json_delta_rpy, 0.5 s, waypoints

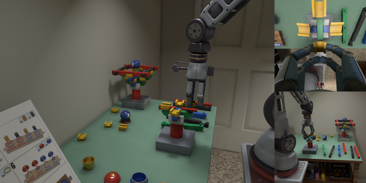R 575 -101 965, 0 2 -100, 1 -100 -2, 26, tips 18 -21 146, 18 21 146, -18 5 141, -18 -7 141. Base. Camera 494 672 1263, 35 -88 -32, -93 -36 -2

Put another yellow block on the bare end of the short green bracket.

{"arm": {"position": {"x": 0.7, "y": -0.4, "z": -18.3}, "rotation": {"roll": -0.1, "pitch": 0.3, "yaw": -0.2}, "grip": 0.09, "thumb": {"thumb_x": 0.0, "thumb_y": 17.5, "thumb_z": -6.8}, "index": {"index_x": 0.0, "index_y": -23.1, "index_z": -9.1}, "middle": {"middle_x": 0.0, "middle_y": -7.3, "middle_z": -3.3}, "ring": {"ring_x": 0.0, "ring_y": 7.5, "ring_z": -3.3}}, "base": {"forward": 0.1, "left": 0.0, "turn_left": 0.0}}
